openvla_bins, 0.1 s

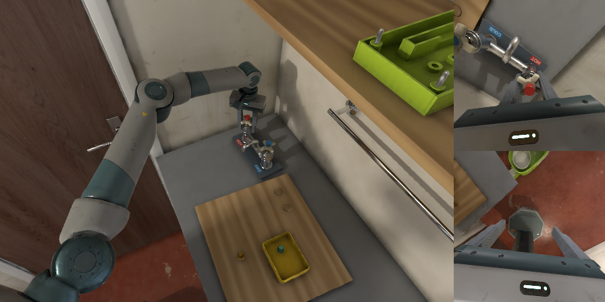R -105 513 407, 5 61 79, -36 75 -55, 128. L 83 -96 1153, 5 61 79, -94 -23 24, 43. Camera 956, -5 -61 -79

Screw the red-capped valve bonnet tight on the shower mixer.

128 128 128 128 128 128 255 128 128 128 128 128 128 66
